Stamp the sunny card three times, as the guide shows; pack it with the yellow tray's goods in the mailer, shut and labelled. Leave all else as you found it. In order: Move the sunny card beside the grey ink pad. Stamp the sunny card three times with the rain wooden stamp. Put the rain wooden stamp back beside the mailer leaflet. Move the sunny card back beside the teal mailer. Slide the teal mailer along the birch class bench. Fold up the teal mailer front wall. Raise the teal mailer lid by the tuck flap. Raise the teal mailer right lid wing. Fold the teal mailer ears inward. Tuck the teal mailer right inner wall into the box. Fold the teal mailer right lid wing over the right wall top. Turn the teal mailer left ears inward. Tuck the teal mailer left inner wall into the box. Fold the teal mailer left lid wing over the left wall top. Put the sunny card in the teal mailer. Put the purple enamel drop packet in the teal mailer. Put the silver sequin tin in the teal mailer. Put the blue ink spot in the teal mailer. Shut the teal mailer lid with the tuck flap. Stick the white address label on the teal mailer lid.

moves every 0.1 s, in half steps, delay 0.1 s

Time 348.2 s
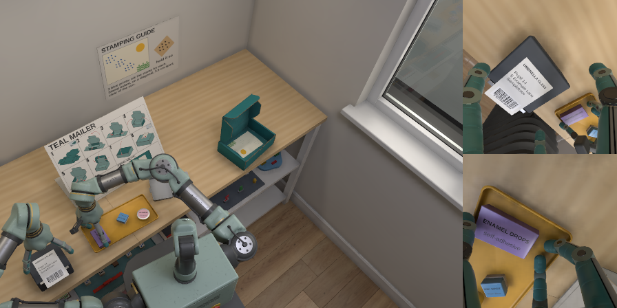C553 R413874433501600499439501579068t500405641i513508647m487508646e479801453 L384848396501600500449500586142t500582647i571459647m429459647e365806330

Rt500509504
Rt500507502
Rt500506501
Rt500506501
Rt500507501
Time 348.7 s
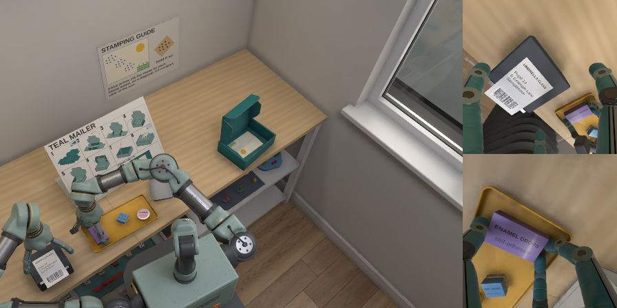C553 R413874433501600499439501579060t500417645i513508647m487508646e479801453 L384848396501600500449500586142t500582647i571459647m429459647e365806330

Rt500508501i501499499m500498501
Rt500509501
Rt500513502i501497498m500495501
Rt500517503i501495498m500494500
Rt500519503i500493498m500492499
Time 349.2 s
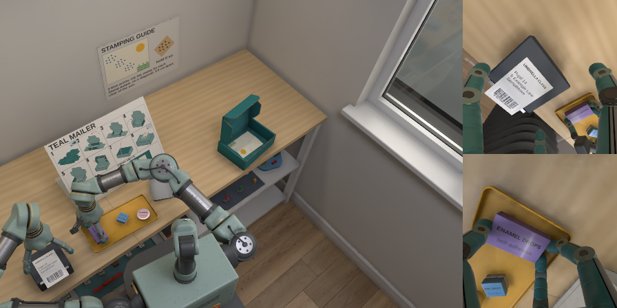C553 R413874433501600500439501579058t500424645i514510646m487510648e479801453 L384848396501600500449500586142t500582647i571459647m429459647e365806330

R504490500t500519503i499491499m500491497
R512454502
R526412505
R556390512t500515501i498496499
R585398519t500519502i498494498
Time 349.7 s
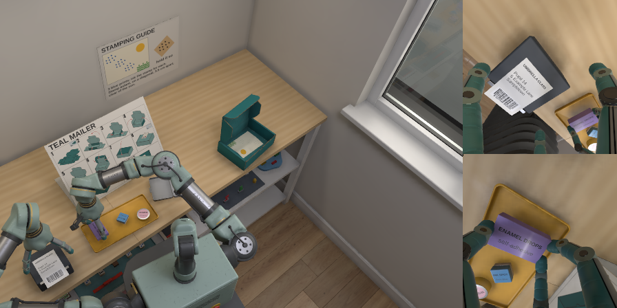C553 R416863434500600500439501579058t500426645i514511647m486511648e484793454 L384848396501600500449500586142t500582647i571459647m429459647e365806330

R609414526
R619426530500500500500t500519502i499493499m502490497
R623432530
R623434528
R621434528
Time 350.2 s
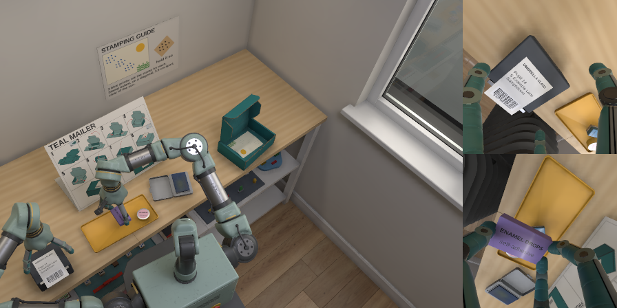C553 R438848440500600500439500579058t500428645i513513648m485513648e502782462 L384848396501600500449500586142t500582647i571459647m429459647e365806330

R621432530
R623434530500502498500
R623436534500506498500
R625444538500520498500
R624450544500534500500
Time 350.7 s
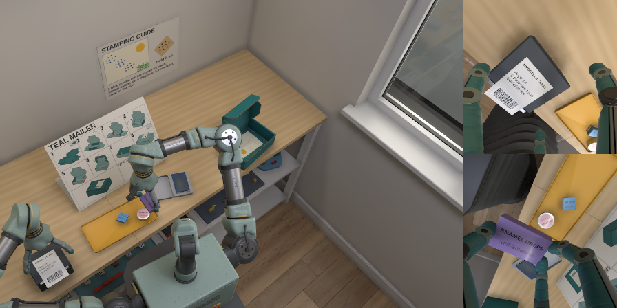C553 R467833448500600500442500581058t500428645i513513648m485513648e535773468 L384848396501600500449500586142t500582647i571459647m429459647e365806330

R624462550500554500500
R620470554500568500500
R612482556500578500500
R600488556500584500500
R592494555500586500500
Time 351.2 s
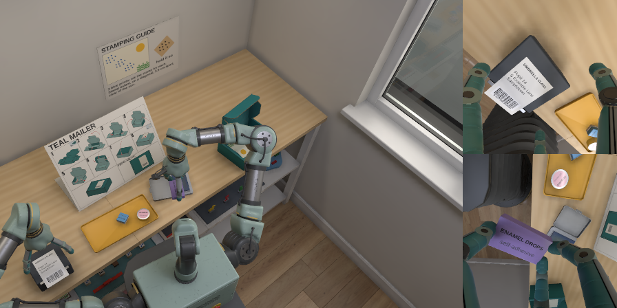C553 R490827459499600500482500598058t500428645i513513648m485513648e558773469 L384848396501600500449500586142t500582647i571459647m429459647e365806330

R588496555500586500500
R586498553500586500500
R586498553500584500500
R586498553500584500500e571522481
R586498553500584500500e567522480
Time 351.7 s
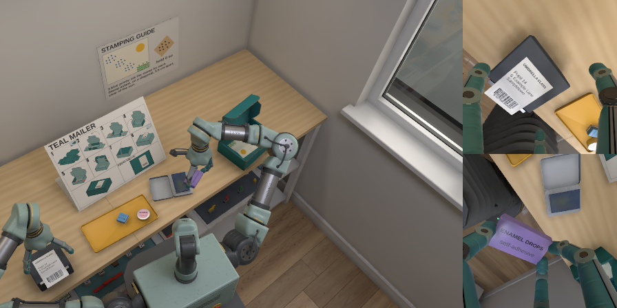C553 R510827473498600500551500586058t500428645i513513648m485513648e581780466 L384848396501600500449500586142t500582647i571459647m429459647e365806330

R584498553500586502500e563524480
R584498553500586502500
R584498553500586502500
R586498553500586500500
R586498551500586500500
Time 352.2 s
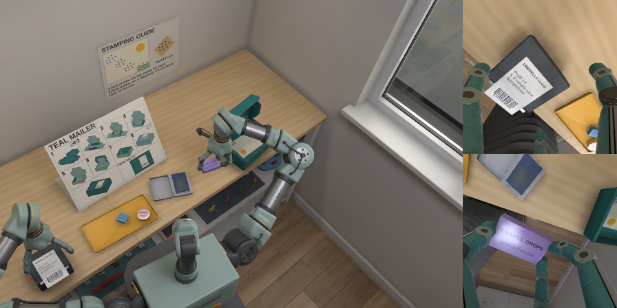C553 R526827484497600501590502543058t500428645i513513648m485513648e592784463 L384848396501600500449500586142t500582647i571459647m429459647e365806330

R584498551500586500500e542538492
R584498551500584502500
R584498553500584502500
R584500553498584502500
R584498553498586502500
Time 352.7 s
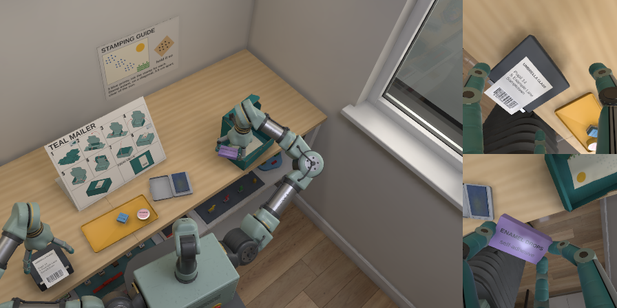C553 R547827497496600502596504474058t500428645i513513648m485513648e604793459 L384848396501600500449500586142t500582647i571459647m429459647e365806330

R584498553498586502500e518526495
R584500555498586502500
R584508563498584502500
R583518573498582502500
R575536585500574500500
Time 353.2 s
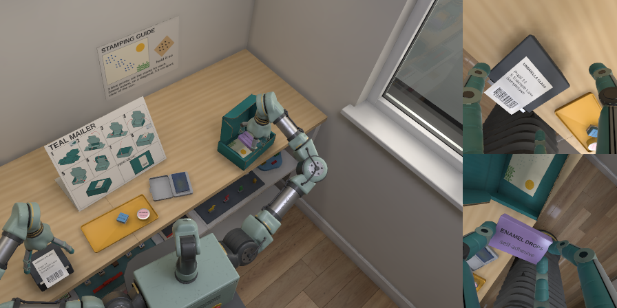C553 R563828509495600502565505425058t500428645i513513648m485513648e607798458 L384848396501600500449500586142t500582647i571459647m429459647e365806330

R563552594500564500500
R544570601500542500500
R526582601500524500500
R512590602502510500500
R505588594
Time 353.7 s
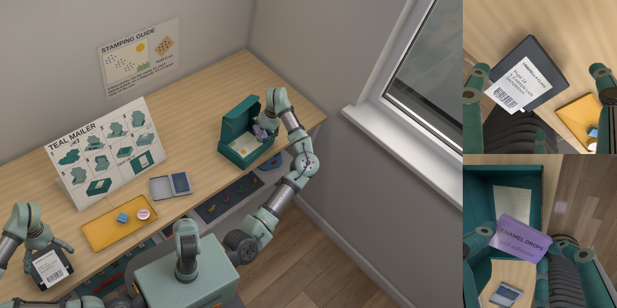C553 R574844533496600502532503405058t500428645i513513648m485513648e600803467 L384848396500600500449500586142t500582647i571459647m429459647e365806330

R500560564
R497530532
R496504506
hold
hold
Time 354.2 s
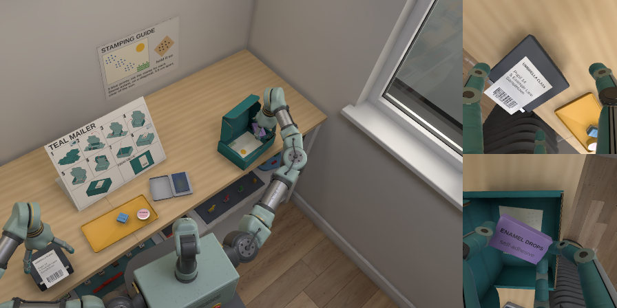C553 R574852541496600503532505405058t500428645i513513648m485513648e594806472 L384848396500600500449500586142t500582647i571459647m429459647e365806330

hold
hold
R498496498
R496496496
R496496496
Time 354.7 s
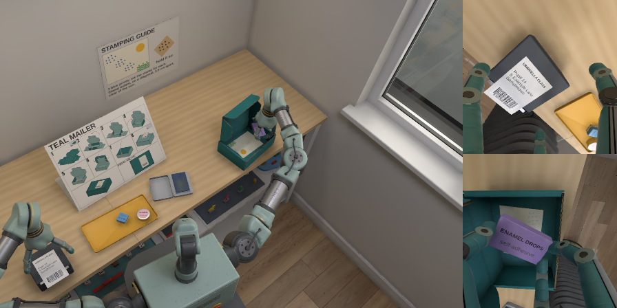C553 R574852541496600504532505405058t500428645i513513648m485513648e594806472 L384848396501600500449500586142t500582647i571459647m429459647e365806330

R496496496
hold
hold
R488520506500502500500
R477544517
R471562521
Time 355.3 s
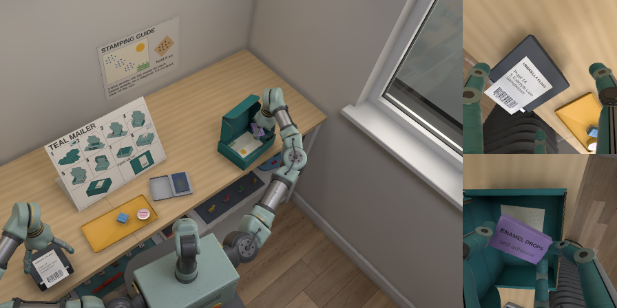C553 R573853542496600504532505405058t500428645i513513648m485513648e594806472 L384848396500600500449500586142t500582647i571459647m429459647e365806330

R473560521
R482552513
R490546506
R498544498
R500542496
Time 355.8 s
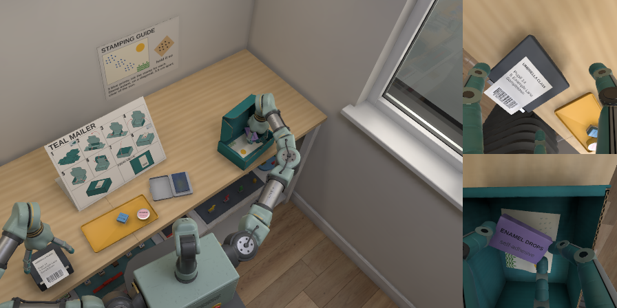C553 R568866546496600503532504405058t500428645i513513648m485513648e590812476 L384848396501600500449500586142t500582647i571459647m429459647e365806330

R500534498
R500526498
hold
R500504496
hold
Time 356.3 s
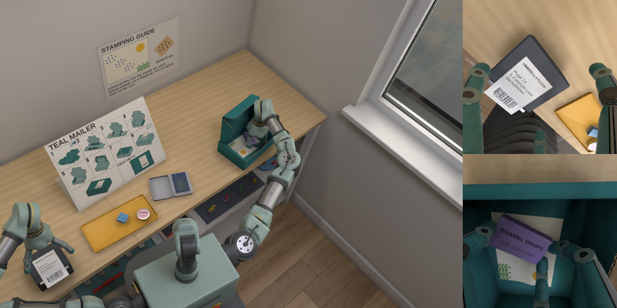C553 R568873546496600504532505405058t500428645i513513648m485513648e591816476 L384848396501600500449500586142t500582647i571459647m429459647e365806330

hold
hold
hold
R502496498
hold
R502496496
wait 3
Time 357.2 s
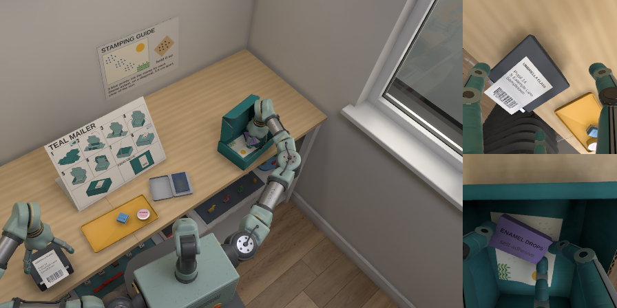C553 R568873546496600504531505405058t500428645i513513648m485513648e592816475 L384848396501600500449500586142t500582647i571459647m429459647e365806330

Rt500498500i503493498m499497498
Rt500497501i504494499m499497499
Ri505494499
Rt500500501i504493498
Rt500500501i502493498
Ri499492498
